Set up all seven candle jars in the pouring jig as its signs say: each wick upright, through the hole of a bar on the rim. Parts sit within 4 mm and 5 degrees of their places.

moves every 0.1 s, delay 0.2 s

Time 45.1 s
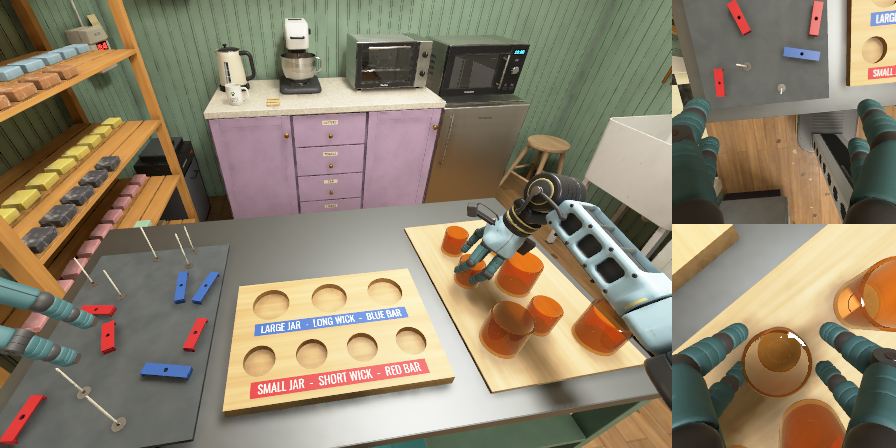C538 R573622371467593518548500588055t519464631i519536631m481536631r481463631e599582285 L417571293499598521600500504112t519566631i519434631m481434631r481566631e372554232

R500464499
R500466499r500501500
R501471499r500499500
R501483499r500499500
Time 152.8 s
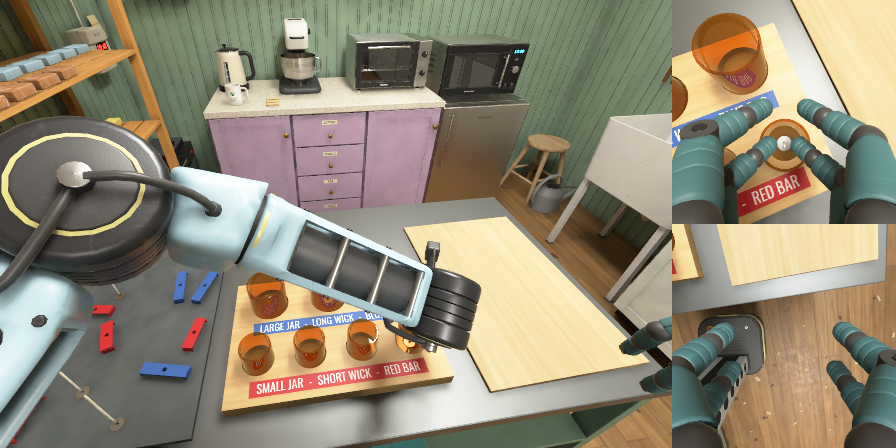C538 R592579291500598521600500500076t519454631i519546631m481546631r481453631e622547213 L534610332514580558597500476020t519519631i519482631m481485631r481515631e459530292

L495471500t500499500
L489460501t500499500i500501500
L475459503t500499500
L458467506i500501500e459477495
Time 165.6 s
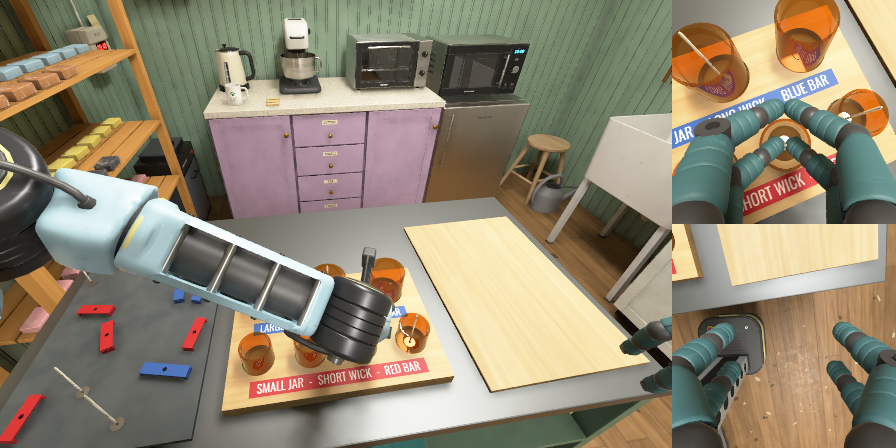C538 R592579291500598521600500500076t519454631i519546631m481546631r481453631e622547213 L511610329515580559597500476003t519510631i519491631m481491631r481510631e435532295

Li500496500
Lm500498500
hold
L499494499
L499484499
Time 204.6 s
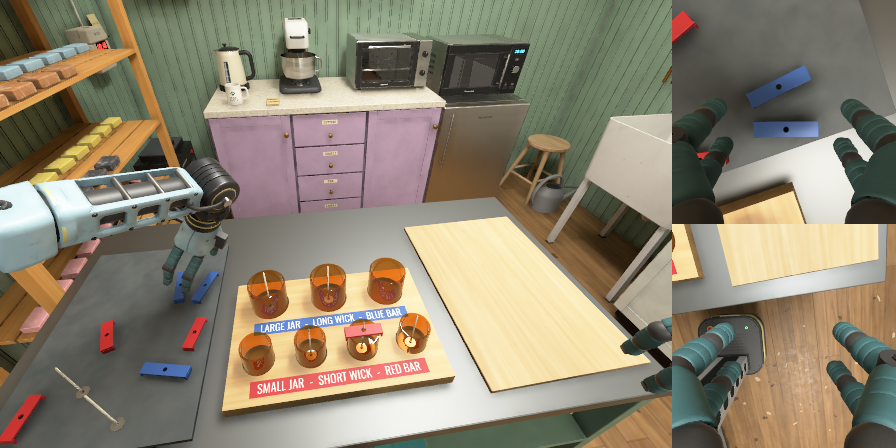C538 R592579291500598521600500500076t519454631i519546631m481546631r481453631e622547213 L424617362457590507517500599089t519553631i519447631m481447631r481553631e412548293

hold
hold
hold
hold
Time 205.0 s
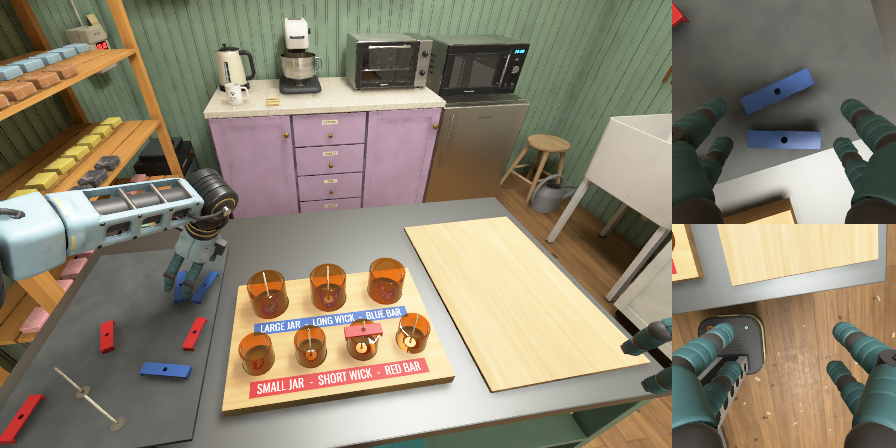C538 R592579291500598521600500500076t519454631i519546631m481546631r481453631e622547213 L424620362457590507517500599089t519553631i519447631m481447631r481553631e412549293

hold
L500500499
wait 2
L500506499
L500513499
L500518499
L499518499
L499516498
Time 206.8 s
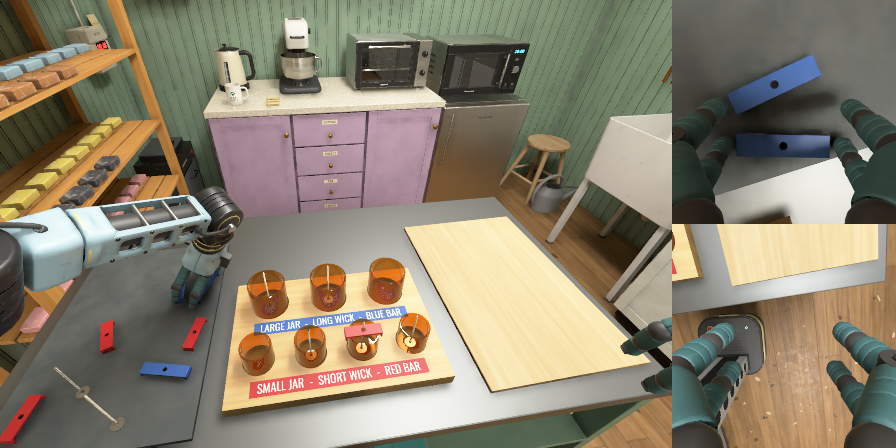C538 R592579291500598521600500500076t519454631i519546631m481546631r481453631e622547213 L424629363457590507517500599083t519549631i519450631m481450631r481550631e414553294

Lt500492500i500513500m500513500r500487500
Lt500482499i500527498m500528498r500473498
Lt500476497i500537494m500538494r500462494
Lt500506500i500492500m500502500r500499500
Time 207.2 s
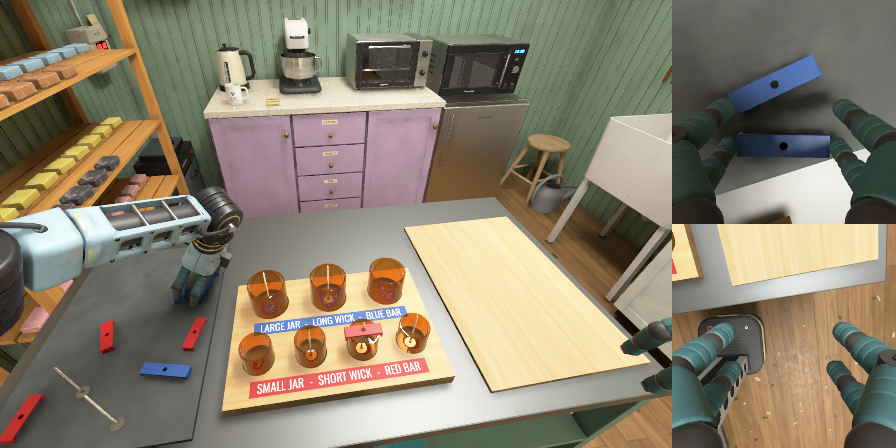C538 R592579291500598521600500500076t519454631i519546631m481546631r481453631e622547213 L424629363457590507517500599061t519540631i519462631m481453631r481546631e414553294

hold
hold
Lr500497500
hold
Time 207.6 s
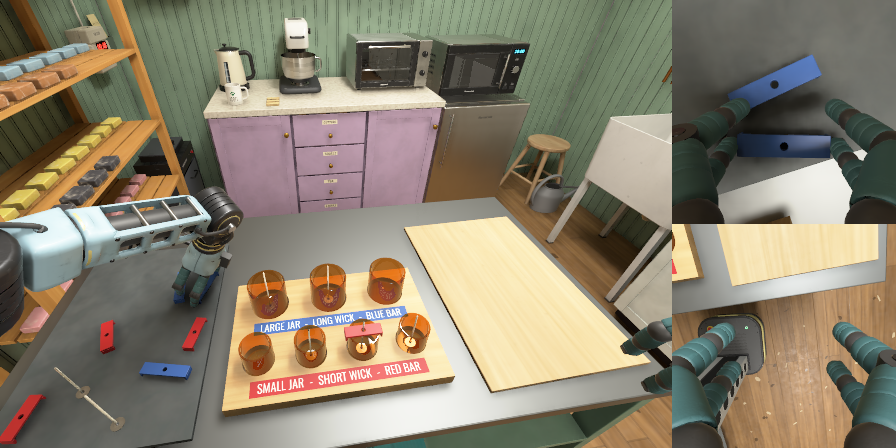C538 R592579291500598521600500500076t519454631i519546631m481546631r481453631e622547213 L424629363457590507517500599069t519544631i519459631m481452631r481548631e414553294

L499498498500501500500m500504501r500496501
L502490498500502500500r500495501
L507480498500504500500m500505501e500487499
L518471497500510500500r500495500e500480498
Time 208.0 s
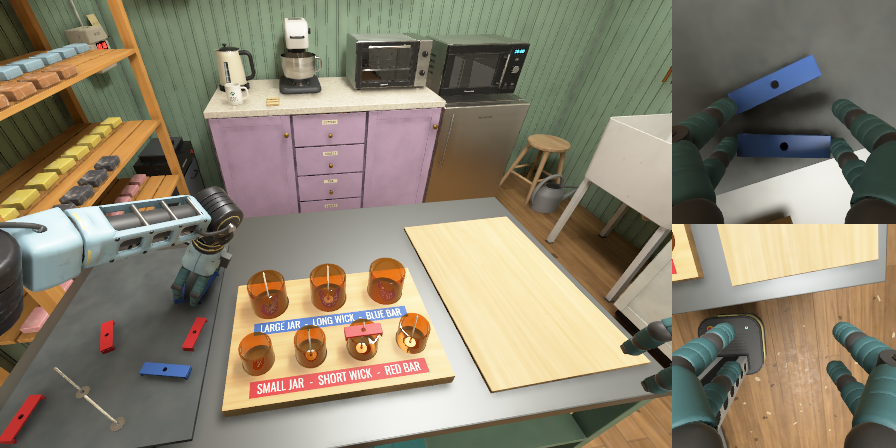C538 R592579291500598521600500500076t519454631i519546631m481546631r481453631e622547213 L424628362457590508518500598074t519546631i519455631m481452631r481548631e413553294

L529466496500517500500r500494500
L539466495500521500500m500506500
L543468495500523500500r500494500
L546471494500523500500m500507500r500494500
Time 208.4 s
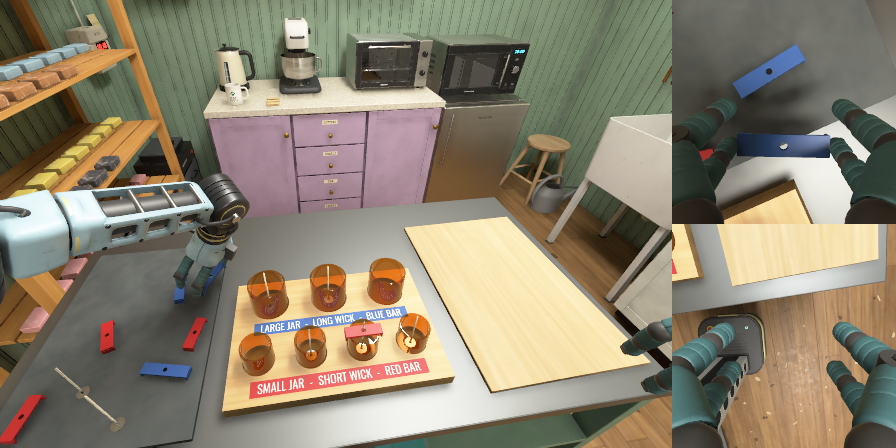C538 R592579291500598521600500500076t519454631i519546631m481546631r481453631e622547213 L433618362459590515534500594075t519546631i519455631m481452631r481547631e413546293

L547473494500523500500r500493500
L547474494500523500500m500507500
L547473494500524499500
L547473494499524499500m500508500r500492500
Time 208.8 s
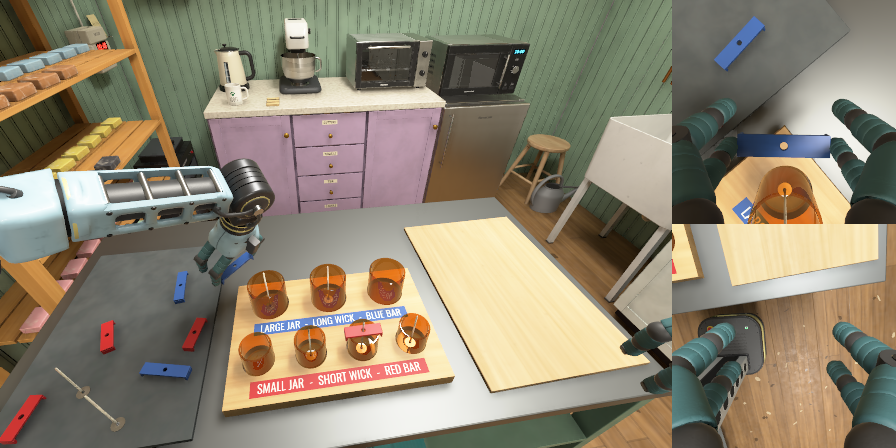C538 R592579291500598521600500500076t519454631i519546631m481546631r481453631e622547213 L449608360464590526559500581075t519546631i519455631m481453631r481547631e416540293

L547473494500524499500
L547474494500523500500
L546474495500523500500m500509500
L547475495500523500500r500491500
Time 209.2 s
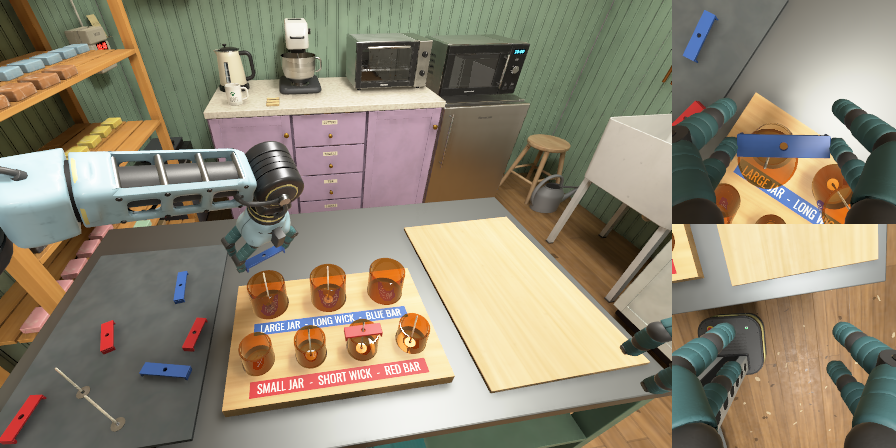C538 R592579291500598521600500500076t519454631i519546631m481546631r481453631e622547213 L466599359473590535579500561075t519546631i519455631m481453631r481547631e421536294

L547477495500524500500
L549483494500524499500m500509500
L548491494500523499500m500510500r500490500
L537510495500520499500e517504504
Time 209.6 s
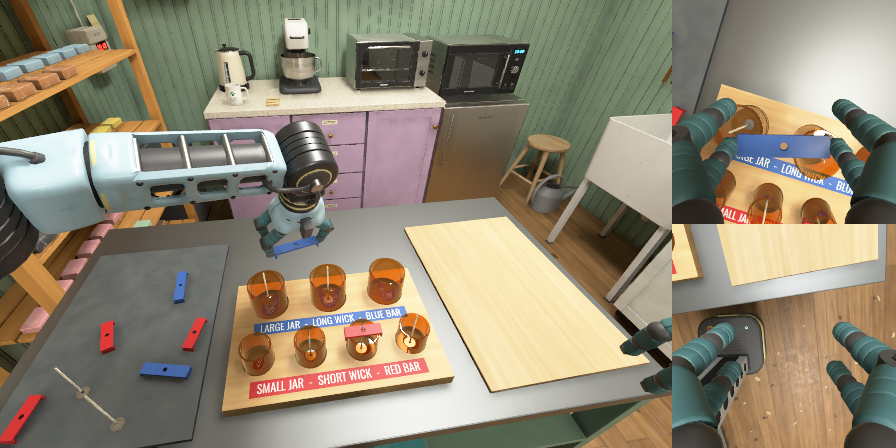C538 R592579291500598521600500500076t519454631i519546631m481546631r481453631e622547213 L484591358484590541593501536075t519546631i519455631m481453631r481547631e428533295

L524526497500516499500
L510533498500510500500m500511500r500489501
L503529499
L500518498
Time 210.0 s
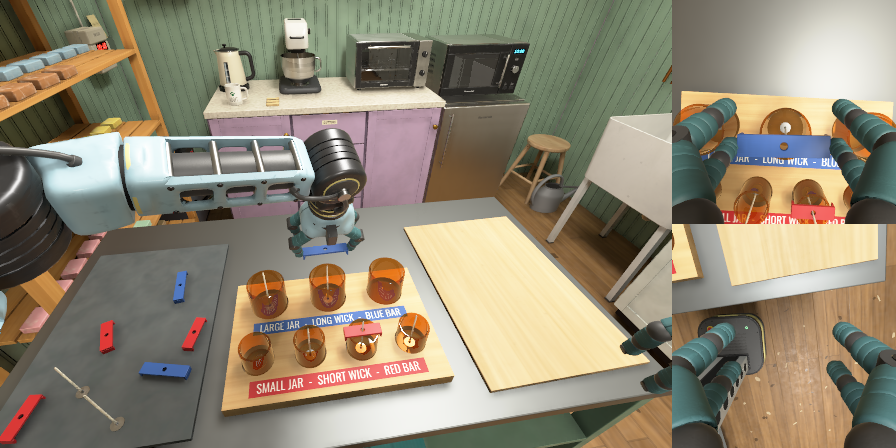C538 R592579291500598521600500500076t519454631i519546631m481546631r481453631e622547213 L494597357493590543599501516075t519546631i519455631m481453631r481547631e432536296

L499509498
Lm500512500r500488500
hold
hold
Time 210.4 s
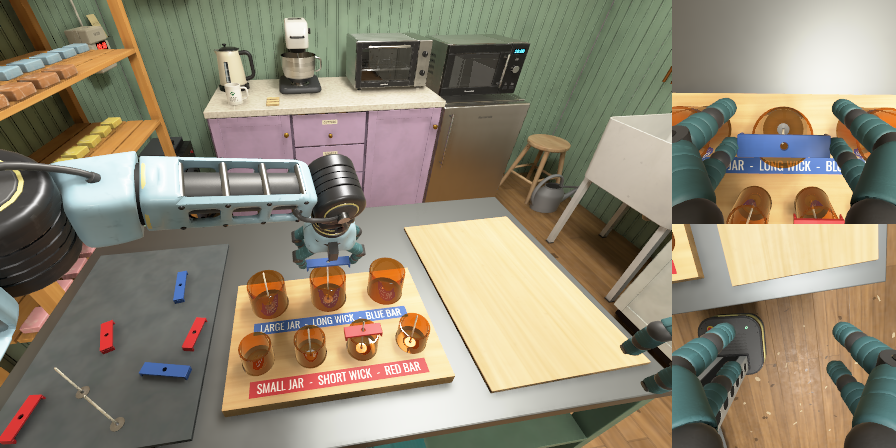C538 R592579291500598521600500500076t519454631i519546631m481546631r481453631e622547213 L495602357493590543599501515075t519546631i519455631m481453631r481547631e432538297

Lr500487500
hold
Lm500513501
L498499499
Lr500486500
hold
L499499499m500514500
hold
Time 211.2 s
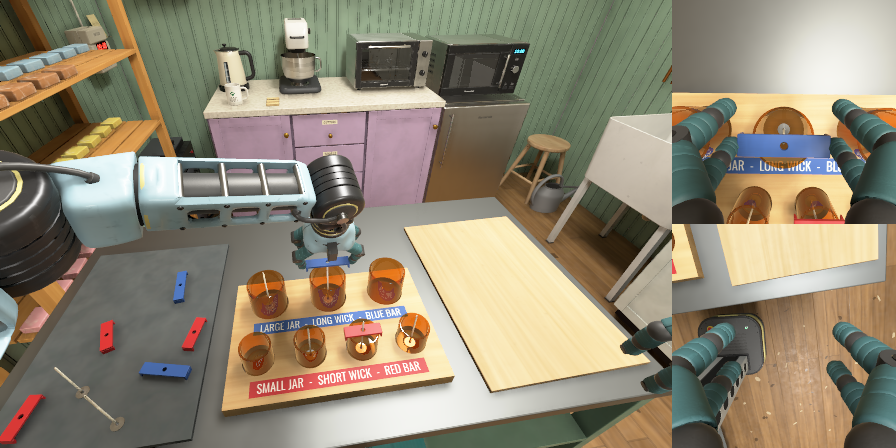C538 R592579291500598521600500500076t519454631i519546631m481546631r481453631e622547213 L495601357493590543599500515075t519546631i519455631m481453631r481547631e432538297

Lr500485500
L499499499
hold
Lm500515499r500485499
hold
Lr500484499
hold
Lm500516500
Lr500484500
hold
Lm500517500
hold
hold
Lr500483500
Lm500518500
hold
hold
Lr500482500
hold
Lm500518500
hold
Lm500519500r500481500
Lm500519499
hold
hold
hold
Lm500519499r500480499
Lm500520499
hold
hold
Lr500479499
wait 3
L499500498
L499501498m500521499r500478499
L499503498
L498505499
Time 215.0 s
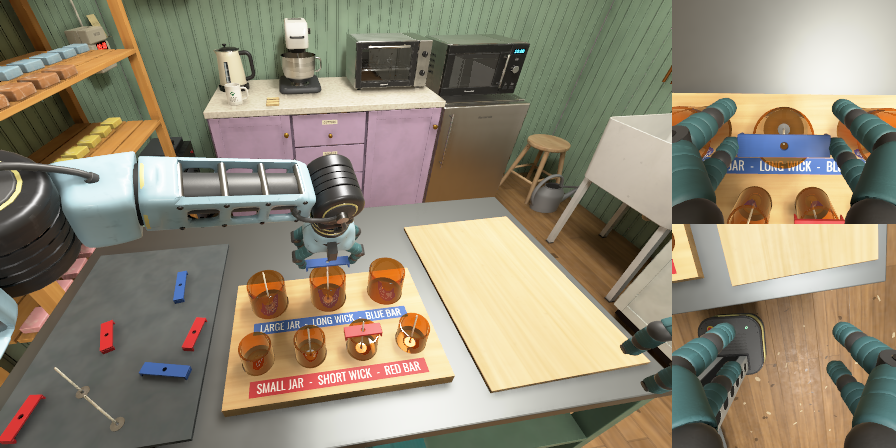C538 R592579291500598521600500500076t519454631i519546631m481546631r481453631e622547213 L495602357493590543599500515075t519546631i519455631m481454631r481547631e432538297

L499507499
L499508499r500478498
L499510499
L499512499r500477498
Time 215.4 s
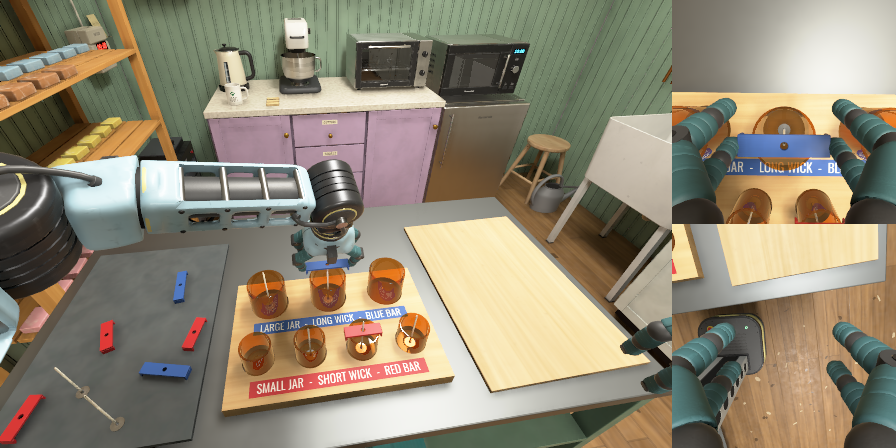C538 R592579291500598521600500500076t519454631i519546631m481546631r481453631e622547213 L495604357493590543599500515075t519546631i519455631m481454631r481547631e432539297

L499512499
L499511499m500522498
L499509499
L499508498
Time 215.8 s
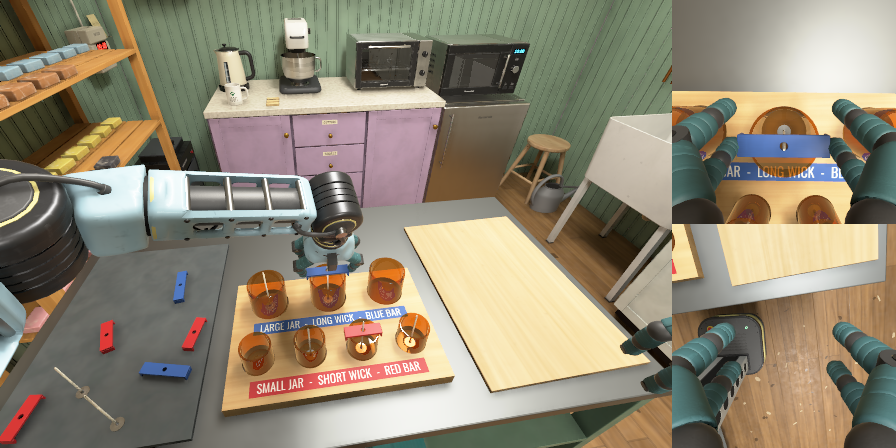C538 R592579291500598521600500500076t519454631i519546631m481546631r481453631e622547213 L494608357493590543599500515075t519546631i519455631m481454631r481546631e432541298

L499505498r500477498
hold
L499500499
Lm500523498
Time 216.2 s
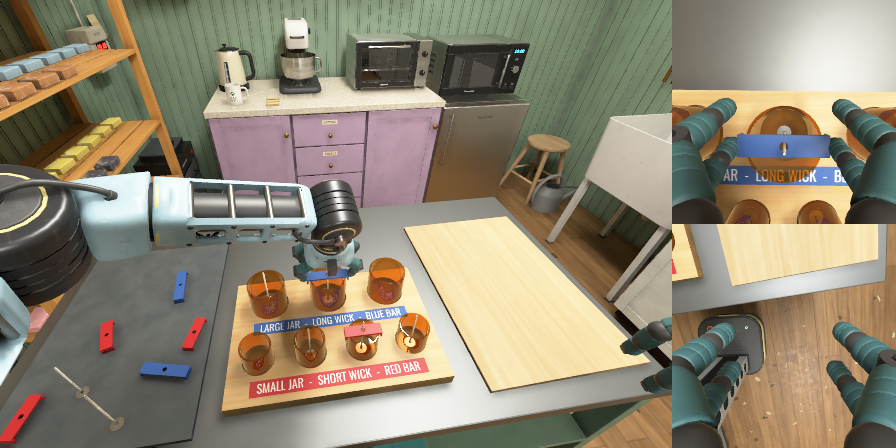C538 R592579291500598521600500500076t519454631i519546631m481546631r481453631e622547213 L494611357493590543599501515075t519546631i519455631m481453631r481546631e433542298

Lr500477498
Lr500476498
hold
Lm500524498
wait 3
Lt500507500i500492500m500517501r500483501
Lt500510500i500489500m500512502r500488502
Lt500509500m500511503r500490503
Lm500509503r500491502
L499500499m500507502r500493502
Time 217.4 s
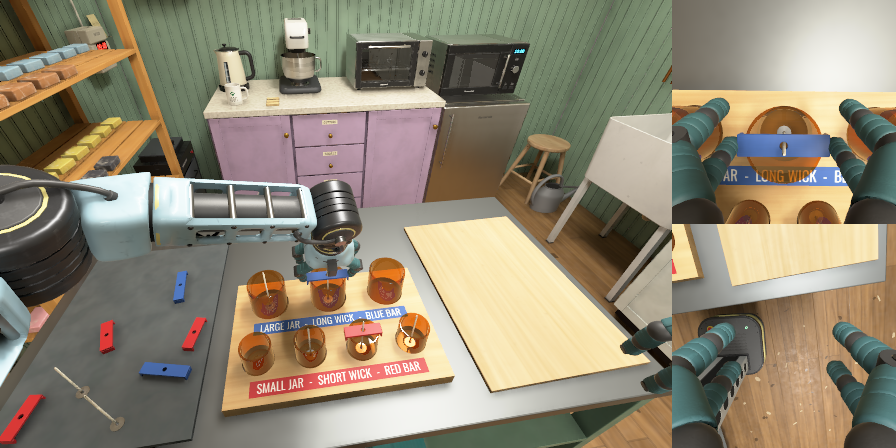C538 R592579291500598521600500500076t519454631i519546631m481546631r481453631e622547213 L494610357493590543599500515092t519554631i519446631m481453632r481547632e433542298

Lm500506501r500495501
Lm500504501r500496501
Lm500503500r500498500
Lm500501500r500499500
Lm500499499r500501499
Lm500498499r500502499
Lm500497499r500503499
Lm500495499r500505499
Lm500494499r500506499
Lm500495499
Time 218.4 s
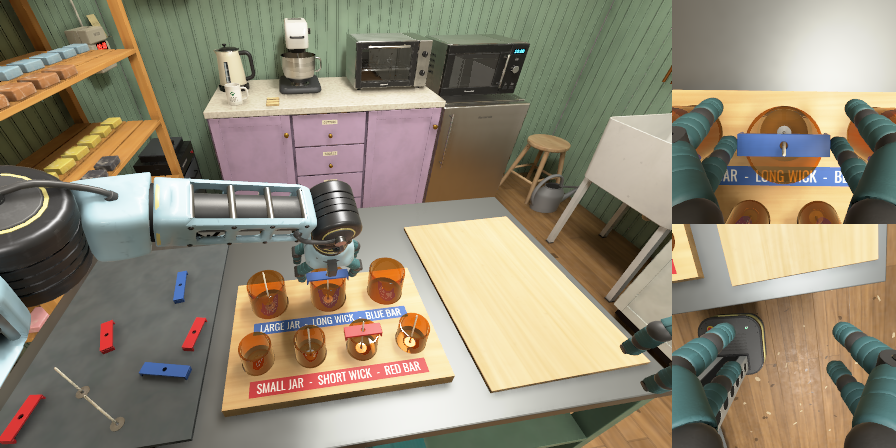C538 R592579291500598521600500500076t519454631i519546631m481546631r481453631e622547213 L494611357493590543599501515096t519556631i519444631m481449632r481551632e433542298

hold
hold
L499489499
L497477498
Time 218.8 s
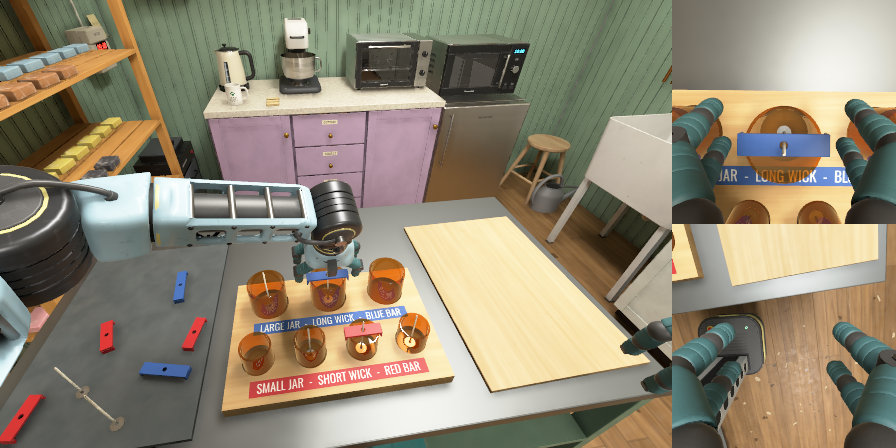C538 R592579291500598521600500500076t519454631i519546631m481546631r481453631e622547213 L494611357493590543599500515096t519556631i519444631m481445631r481555631e433542298

L488465496500504499500
L475461493500509500500
L457467489500515500500
L442479487500519500500
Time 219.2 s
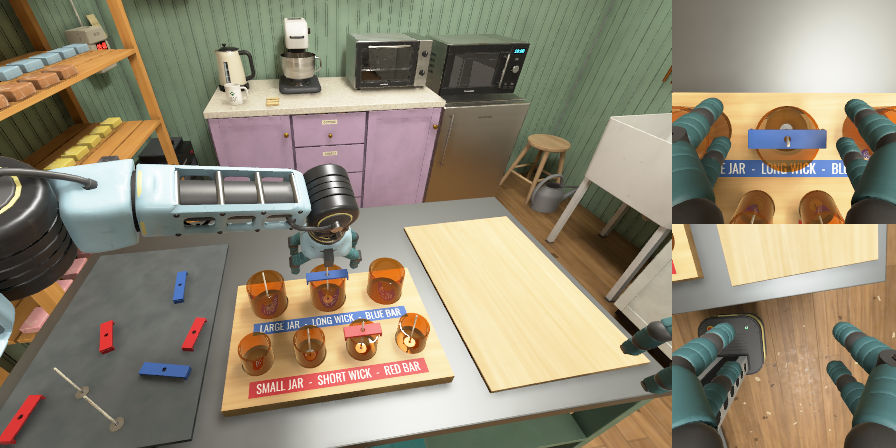C538 R592579291500598521600500500076t519454631i519546631m481546631r481453631e622547213 L491601356495590543599500511096t519556631i519444631m481444631r481555631e427537296

L433491485500522500500
L430500484500523500500e429507462
L431504483500523500500
L431506483499523500500
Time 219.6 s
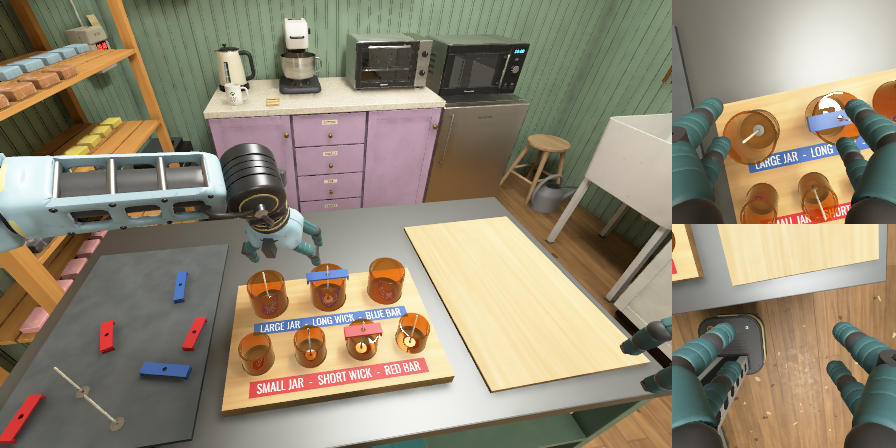C538 R592579291500598521600500500076t519454631i519546631m481546631r481453631e622547213 L471596351506590544599500486096t519556631i519444631m481444631r481555631e404537286

L431506483499523500500
L430506484499523500500
L430506484500523501500
L431507484500522501500
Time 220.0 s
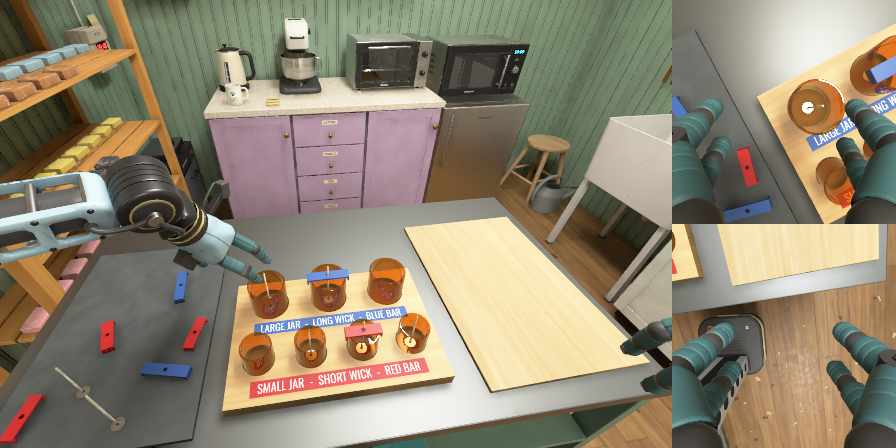C538 R592579291500598521600500500076t519454631i519546631m481546631r481453631e622547213 L448598346518590540591500459096t519556631i519444631m481444631r481555631e384543269

L431507483500522501500
L431507483499523500500
L431506484499523500500
L433506485499522500500
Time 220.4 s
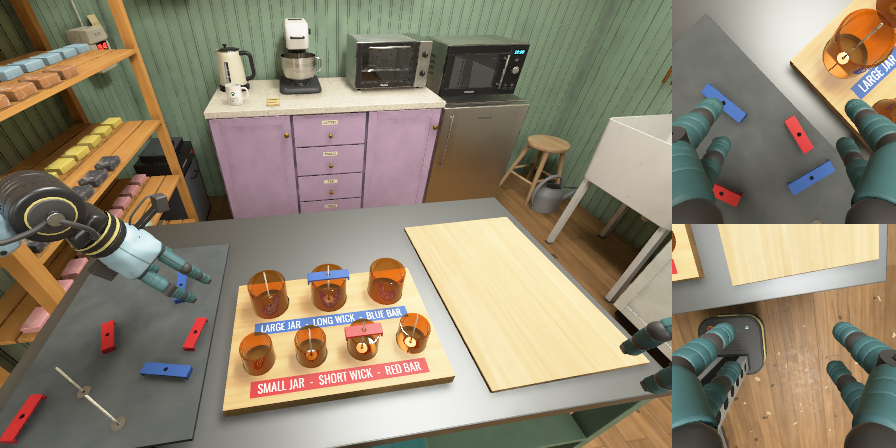C538 R592579291500598521600500500076t519454631i519546631m481546631r481453631e622547213 L424600340528590534577500436096t519556631i519444631m481444631r481555631e375550253

L438505486500520501500
L445505487500518501500
L456504489500515501500
L467503492500511500500
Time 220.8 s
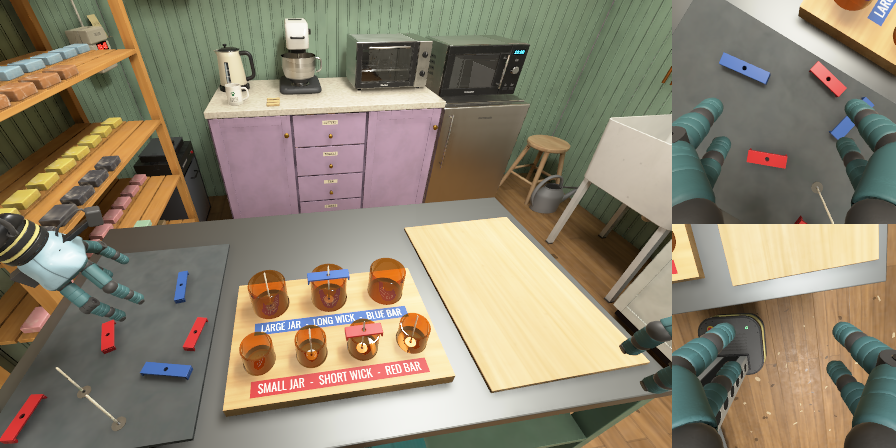C538 R592579291500598521600500500076t519454631i519546631m481546631r481453631e623547213 L403602336536590526559500419096t519556631i519444631m481444631r481555631e373554245

L481502495
L491501497499503501500
hold
L500499499
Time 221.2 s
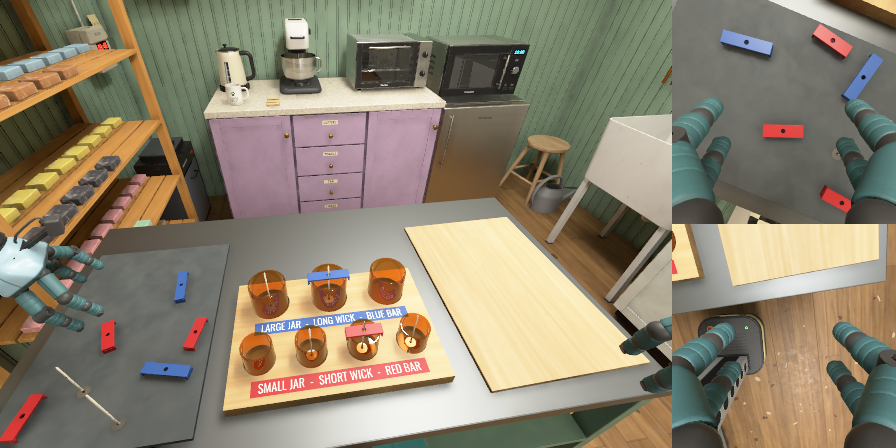C538 R592579291500598521600500500076t519454631i519546631m481546631r481453631e623547213 L394603333539589522550500414096t519556631i519444631m481444631r481555631e373554245

hold
Lt500495500i500506500m500505500r500495500
Lt500488500i500512500m500511500r500489500
Lt500494500i500504500m500503500r500497500
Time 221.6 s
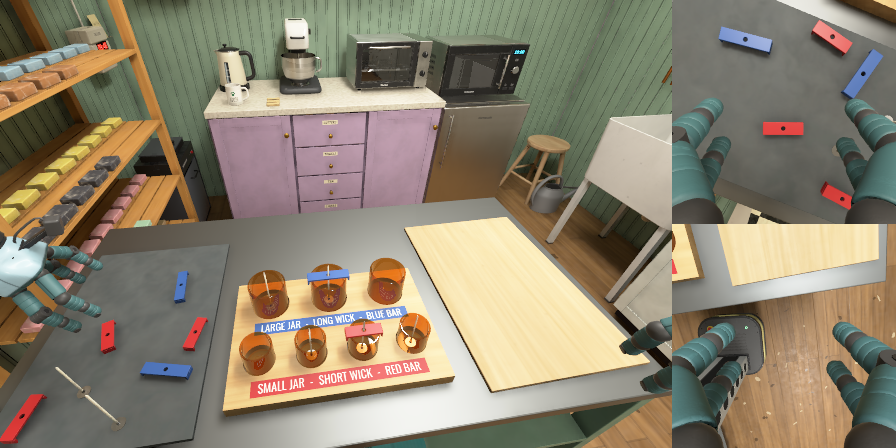C538 R592579291500598521600500500076t519454631i519546631m481546631r481453631e623547213 L394603333538590522550500413094t519555631i519445631m481445631r481555631e373554245

Lt500492501i500512501m500513501r500487501
Lt500497500i500504500m500504500r500497500
Lr500497499
Lt500494499i500508499m500508499r500492499
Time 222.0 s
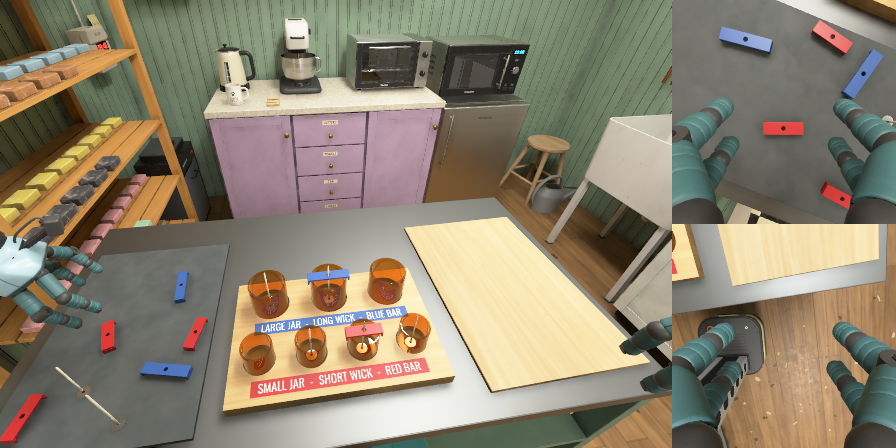C538 R592579291500598521600500500076t519454631i519546631m481546631r481453631e623547213 L394603333538590522550500413072t519544632i519456632m481456632r481544632e373554245

Lt500482498i500527496m500526496r500474496
L500501499t500501500i500499500m500499500r500501500
L500509499m500492500
L500520499
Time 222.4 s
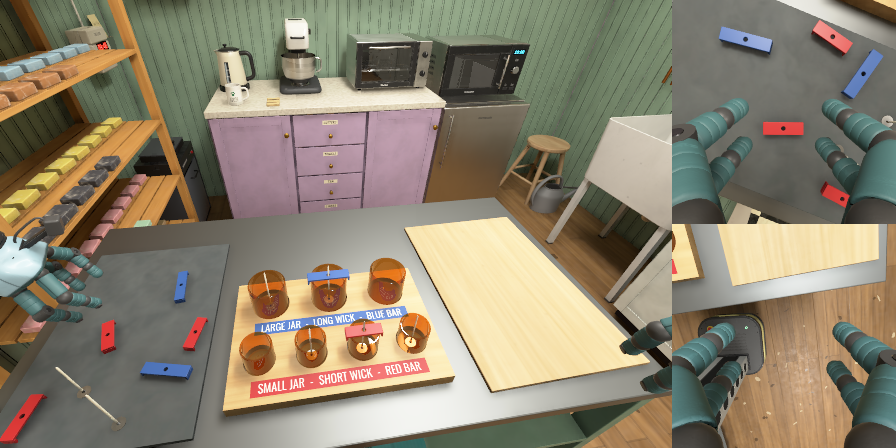C538 R592579291500598521600500500076t519454631i519546631m481546631r481453631e623547213 L394603333538590522550500413047t519534631i519470630m481470631r481530630e373554245

L500532499
L500539500e501502503
Re500500501 L500541499
L500538499e501503505
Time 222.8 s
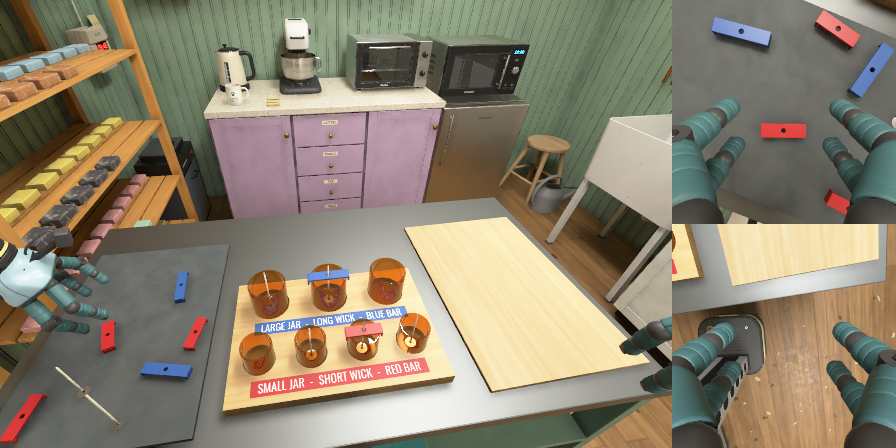C538 R592579291500598521600500500076t519454631i519546631m481546631r481453631e623547213 L394612334538590521550500413071t519544631i519457631m481457631r481543631e373555246

Re500502502 L500533498e500504505
L500527499501500500500e501502505
L500521499e501502505
L500516499
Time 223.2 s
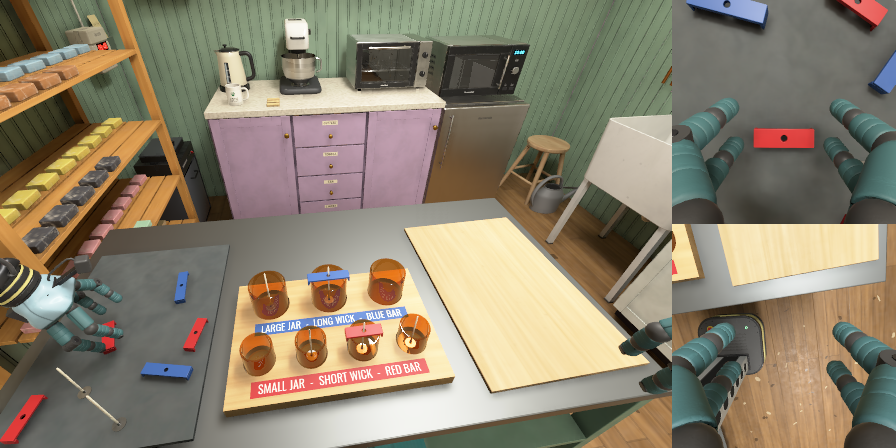C538 R592579291500598521600500500076t519454631i519546631m481546631r481453631e623547213 L394626334538590522550500413071t519544631i519457631m481456631r481544631e374556248

hold
hold
L500500499
hold
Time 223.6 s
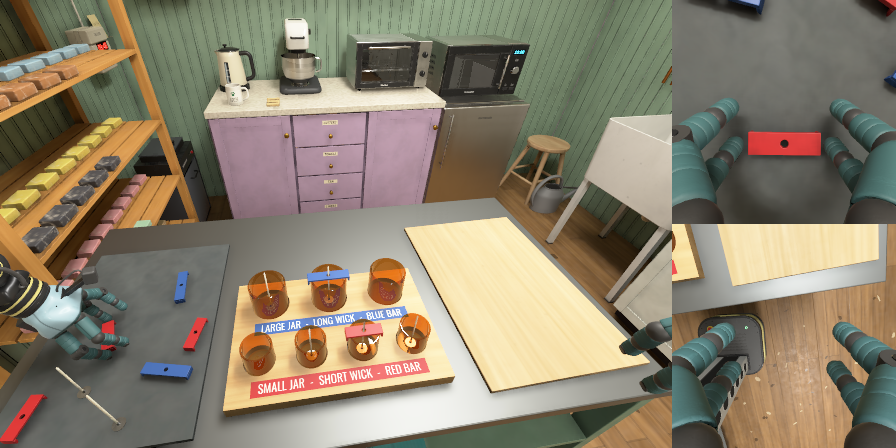C538 R592579291500598521600500500076t519454631i519546631m481546631r481453631e623547213 L394629334538590522550500413071t519544631i519457631m481456631r481544631e374557248

hold
hold
L501499499
L502499499
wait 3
Lt500496500i500504500m500505500r500496500
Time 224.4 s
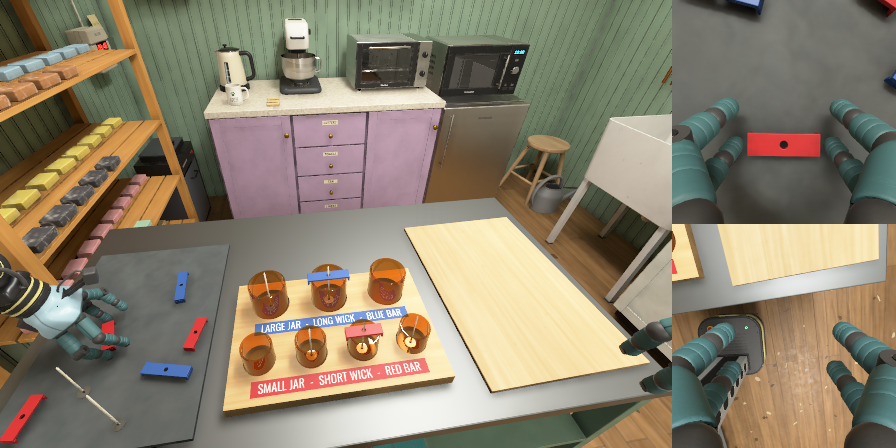C538 R592579291500598521600500500076t519454631i519546631m481546631r481453631e623547213 L394629334538590522550500413071t519544631i519457631m481456631r481544631e374557248

hold
Lt500496500i500504500m500505500r500495500
Lt500495500i500504500m500504500r500495500
Li500505500m500506500r500495500
Lt500488498i500519497m500520497r500481497
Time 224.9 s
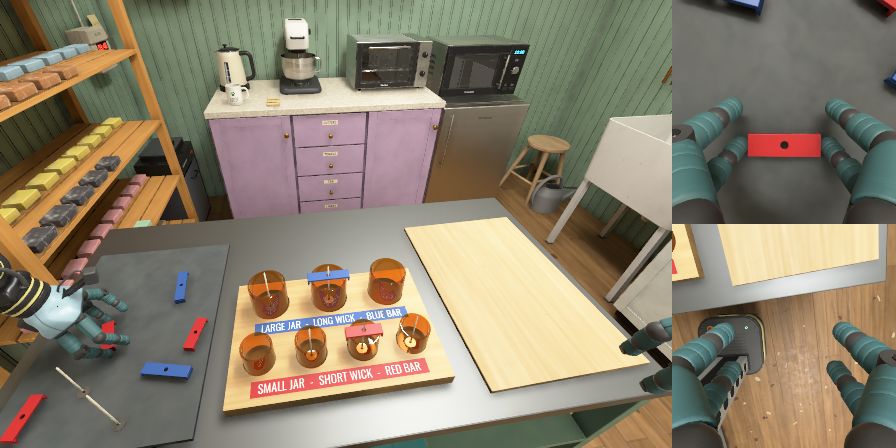C538 R592579291500598521600500500076t519454631i519546631m481546631r481453631e623547213 L394629334538590522550500413062t519539631i519461631m481461631r481540631e374557248

Lt500480496i500532492m500534492r500466492
Lt500502500i500497500m500501500r500498500
Lr500498500
hold
